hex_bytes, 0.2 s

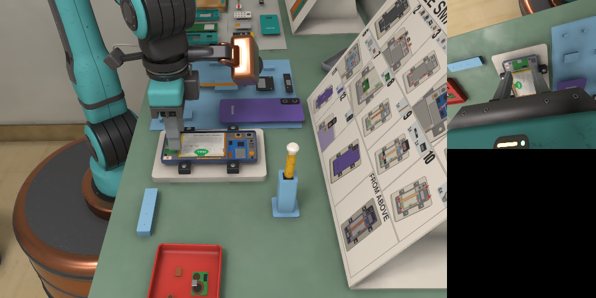R -95 450 554, 0 100 0, 2 0 100, 39. Camera 1364, -2 66 75, 100 3 0

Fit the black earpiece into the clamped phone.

7E18487D7801804839A4A
